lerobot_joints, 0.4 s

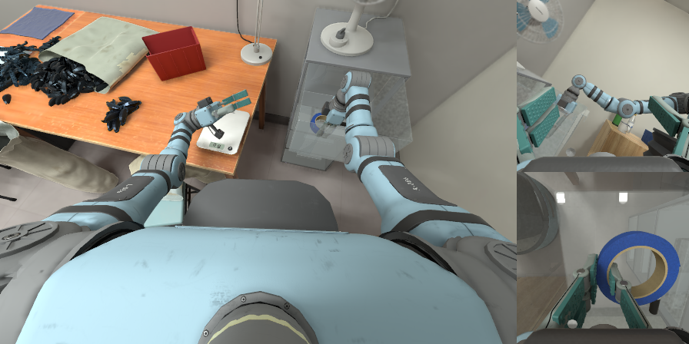R joints 51 6 45 7 -95 -82, 527 -248 70, 1 6 -100, 98 -21 0, 14. L joints 39 7 36 121 -101 -68, 472 65 273, 2 -89 45, -84 23 49, 120. Torso joints 263. Camera 79 2 655, 40 1 -92, 4 -100 0
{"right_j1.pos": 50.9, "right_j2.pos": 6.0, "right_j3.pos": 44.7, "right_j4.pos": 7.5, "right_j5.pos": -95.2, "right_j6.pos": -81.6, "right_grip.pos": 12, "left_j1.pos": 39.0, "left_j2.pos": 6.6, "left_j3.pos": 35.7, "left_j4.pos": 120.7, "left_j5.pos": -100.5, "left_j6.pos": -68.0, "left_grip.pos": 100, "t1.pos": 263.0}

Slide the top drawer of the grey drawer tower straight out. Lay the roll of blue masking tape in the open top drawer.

{"right_j1.pos": 49.1, "right_j2.pos": 4.4, "right_j3.pos": 43.9, "right_j4.pos": 2.9, "right_j5.pos": -93.0, "right_j6.pos": -81.7, "right_grip.pos": 0, "left_j1.pos": 39.1, "left_j2.pos": 6.6, "left_j3.pos": 35.5, "left_j4.pos": 120.7, "left_j5.pos": -100.6, "left_j6.pos": -68.1, "left_grip.pos": 100, "t1.pos": 263.0}
